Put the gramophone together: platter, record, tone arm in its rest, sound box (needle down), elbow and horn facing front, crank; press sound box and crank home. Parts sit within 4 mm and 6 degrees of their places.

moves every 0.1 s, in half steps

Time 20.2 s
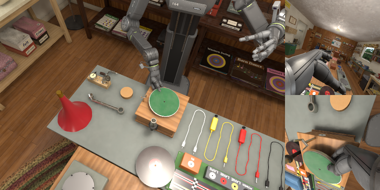C559 R529711386542516411486598511007t513531604i518551604m503550605r490549602l477546591e486685492 L595609368407535486496528596081t513510603i518411604m503411605r489410602l476412586e666659433

R503504497548506515500t499498500i500501500m500502500r500503500l500504500e499480426
R501504497550506516500t500493500i500505500m500505500r500506500l500505500e491470416
R500506500550506516500i500507500l500507500e487462411
R500506500550504516500t500495501m500503500l500507500e485452405
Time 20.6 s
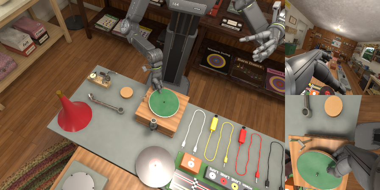C559 R529712385538539416480592533016t512526604i518555604m503554605r490554602l477552592e486681480 L595609368407534486496528596081t513510603i518411604m503411605r489410602l476412586e667660433

R502506499550504514500i500502501l500508500e471428396
R500504500545504514500i500499501l500505500e463410390
R494504502541504513500i500497501l500501500e460404400
R486502515529504511500l500498500e459420434
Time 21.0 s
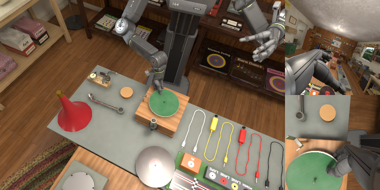C559 R530714385532562429473578557019t512523605i518556606m503554605r490555602l477558592e481670465 L595609368407534486496528596081t513510603i518411604m503411605r489410602l476412586e667659433

R481500530e459440468
R477498542e454456495
R478494546e451462507
R479482543m501501500e451460507
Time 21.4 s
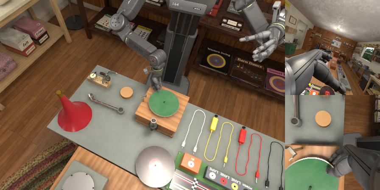C559 R527714390530566432472575561019t512523605i518555606m503555605r490555602l477557592e474661461 L595609368407534486496528596081t513510603i518411604m503411605r489410602l476412586e667659433

R483466540e453454504
R484450538e451442500
R484442538e453434498
R487454530m499500500e464446496
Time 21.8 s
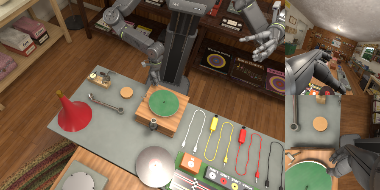C559 R524707397530566432472575560019t512523605i518555606m504555605r490555602l477557592e466653462 L595609368407534486496528596081t513510603i518411604m503411605r489410602l476412586e667659433

hold
hold
R499494503
hold
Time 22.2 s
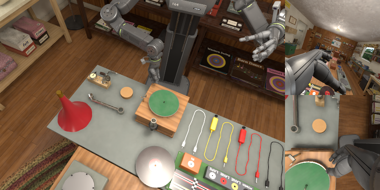C559 R523705398530567432473574561019t512523605i518555606m503555605r490555602l477557592e464649462 L595609368407534486496528596081t513510603i518411604m503411605r489410602l476412586e667660433

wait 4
R497500503
hold
hold
R499498503
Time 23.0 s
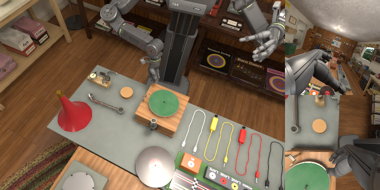C559 R523705398530567432472574561019t512523605i518555606m503555605r490555602l477557592e464649462 L595609368407534486496528596081t513510603i518411604m503411605r489410602l476412586e667660433

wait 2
B502500496
B507502485
B514504468
B521505452
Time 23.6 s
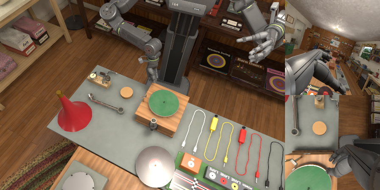C559 R519704398527567431475575562019t512523605i518555606m503555605r490555602l477557592e462649463 L590609366407534490500529596081t513510603i518411604m503411605r489410602l476412586e663660427

B528505439
B532506431
B533507428
B532507429
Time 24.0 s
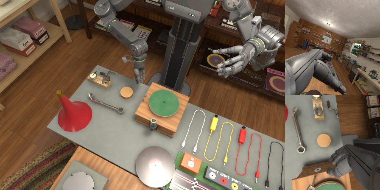C559 R497705397514567427487574566019t512523605i518555606m503555605r490555602l477557592e454649473 L561609351406535508518528594081t513510603i518411604m503411605r489410602l476412586e645659399

B529506435
B524505445
B518503460
B510502477
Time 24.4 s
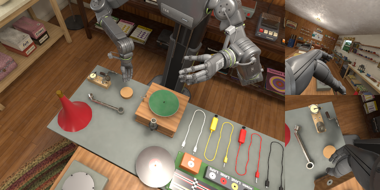C559 R479705400502567426498574567019t512523605i518555606m503555605r490555602l477557592e449649482 L535609345409535522533528590081t513510603i518411604m503411605r489410602l476412586e626660378

hold
hold
hold
hold
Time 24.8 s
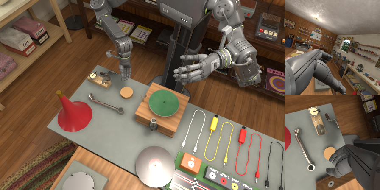C559 R479705401501567425498575567019t512523605i518555606m503555605r490555602l477557592e448649483 L533609345409534524534529590081t513510603i518411604m503411605r489410602l476412586e624660377

hold
hold
hold
hold
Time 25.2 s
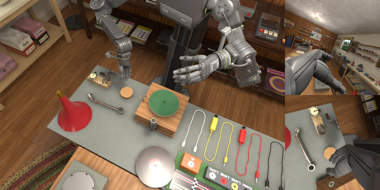C559 R478705401501567426499574567019t512523605i518555606m503555605r490555602l477557592e448649483 L532609345409535524534528590081t513510603i518411604m503411605r489410602l476412586e624660377

L508528493509502501500t500498501i500502501m500502500r500502500l500501501
L510560475520502503500t500493501i500507501m500508500r500508500l500506503
L513590453534502505500t500489501i500512501m500512500r500512500l500509504
L514604440544502503500t500488500i500512500m500512500r500512500
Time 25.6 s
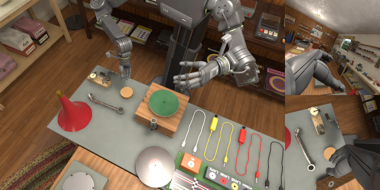C559 R478705401501567426499574567019t512523605i518555606m503555605r490555602l477557592e448649483 L534616342409531527535522591073t513504605i518419606m503418605r489417602l476418588e624663380

L517606430549502501500t500488500i500511500m500512500r500512500l500506503
L518604426551500501500t500488500i500511500m500512500r500512500l501509502
L518598426552498498500t500486500i500512500m500512500r500512500l501513502
L516592426551496494500t500487500i500511500m500512500r500512500l500514501
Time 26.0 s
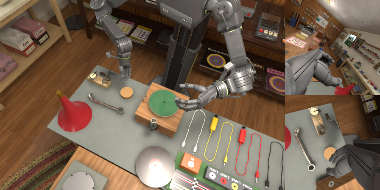C559 R478705401501567426499574567019t512523605i518555606m503555605r490555602l477557592e448649483 L536632330409521535535497593044t513489605i518433606m503433605r490432602l477429592e624667384

L517588428550494493500t500489500i500511500m500512500r500512500l500511500
L518584432549492489500t500492500i500506500m500505500r500505500l500509500
L518584438548488487500t500497500i500505500m500504500r500504500l500504500
L518582445548486485500t500501500l500503500
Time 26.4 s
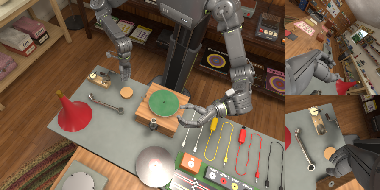C559 R478705401501567426499574567019t512523605i518555606m503555605r490555602l477557592e448649483 L539645319408515537532470590023t513478605i518443606m503442605r489442602l477441592e622666382

L519582451547484483500t501493498i500506499m500504499
L521582457546482481500t500499500i500501500m500501500
L521584463544480480500i500499500
L522584467544476480500
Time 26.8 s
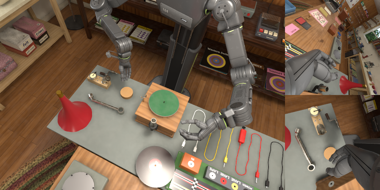C559 R478705401501567426499574567019t512523605i518555606m503555605r490555602l477557592e448649483 L542658311407514533521446581018t513476604i518446605m503445605r490444602l477442592e622664380

L523584475541474479500
L520582480541474479500
L521582486539472478500
L520584491537470478500
